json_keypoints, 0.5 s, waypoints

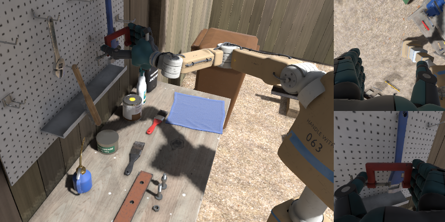R 507 -753 555, 43 -90 2, -90 -43 6, 126, tips 0 -78 180, 43 74 183, 14 74 183, -14 74 183, -43 74 183. L 376 611 714, 0 0 -100, 0 -100 0, 156, tips 0 97 180, 43 -93 183, 14 -93 183, -14 -93 183, -43 -93 183. Camera 892 346 1110, -40 -68 -61, -89 45 8
{"right": {"points": [455.5, -644.0, 553.4, 572.7, -721.5, 551.1, 440.7, -783.6, 559.6], "thumb": [0.0, -77.6, 180.4], "index": [42.7, 74.3, 183.5], "middle": [14.2, 74.3, 183.5], "ring": [-14.2, 74.4, 183.5], "little": [-42.7, 74.4, 183.5]}, "left": {"points": [376.2, 610.9, 834.2, 375.8, 522.8, 714.2, 376.2, 699.2, 714.3], "thumb": [0.0, 96.6, 180.2], "index": [42.7, -93.4, 183.4], "middle": [14.2, -93.4, 183.4], "ring": [-14.2, -93.4, 183.4], "little": [-42.7, -93.4, 183.4]}}

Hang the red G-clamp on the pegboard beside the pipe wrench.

{"right": {"points": [490.0, -681.8, 539.9, 600.7, -762.2, 537.5, 481.9, -818.3, 545.2], "thumb": [0.0, -53.7, 182.9], "index": [42.7, 64.1, 184.7], "middle": [14.2, 64.1, 184.7], "ring": [-14.2, 64.1, 184.7], "little": [-42.7, 64.1, 184.7]}, "left": {"points": [376.2, 610.9, 834.2, 376.0, 522.7, 714.2, 376.3, 699.1, 714.2]}}
